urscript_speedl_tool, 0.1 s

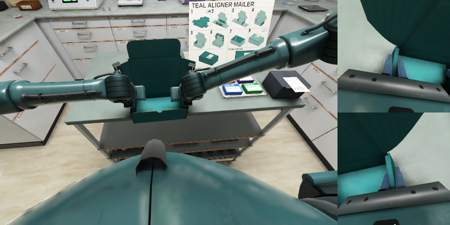R 56 420 410, -6 82 57, 99 0 11, 9. L -143 398 392, -7 78 62, 99 0 11, 9. Base. Head -5 52. Camera 1320, 0 79 62, 100 0 0

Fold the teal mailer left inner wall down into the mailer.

speedl(in_tool([0.012, 0.001, -0.015, 0.00, 0.00, 0.00]), a=5) # right
rq_move(236) # right
speedl(in_tool([-0.031, 0.001, 0.037, -0.02, -0.03, -0.03]), a=5) # left
rq_move(237) # left
set_base([0.000, 0.000, 0.00])
set_head([0.00, 0.00])
